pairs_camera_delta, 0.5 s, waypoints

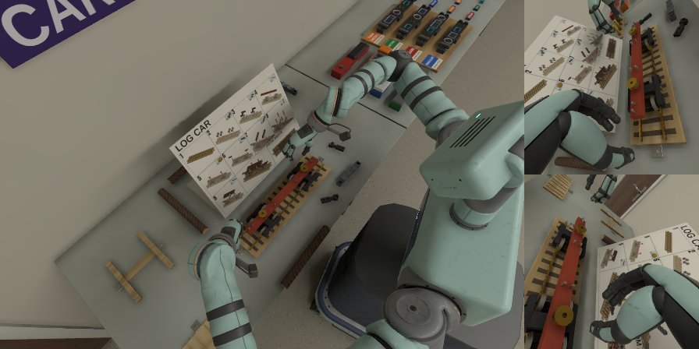R 109 -61 866, 1 51 86, -94 29 -16, 30, tips 13 18 104, 20 61 106, 6 61 105. L -68 174 744, 4 50 87, -10 87 -49, 34, tips 13 -16 105, 20 -62 106, 5 -62 105. Base. Camera 1711, -4 -49 -87

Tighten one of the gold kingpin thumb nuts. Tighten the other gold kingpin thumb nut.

R: position x=-8 y=-10 z=-3 rotation rx=+0.1 ry=-0.1 rz=+0.1 grip=+1 thumb thumb_x=+0 thumb_y=+0 thumb_z=+0 index index_x=+0 index_y=+0 index_z=+0 middle middle_x=+0 middle_y=+0 middle_z=+0 | L: position x=+0 y=+0 z=+0 rotation rx=+0.0 ry=+0.0 rz=+0.0 grip=+1 thumb thumb_x=+0 thumb_y=+0 thumb_z=+0 index index_x=+0 index_y=+0 index_z=+0 middle middle_x=+0 middle_y=+0 middle_z=+0 | base forward=+0 left=+0 turn_left=+0.0
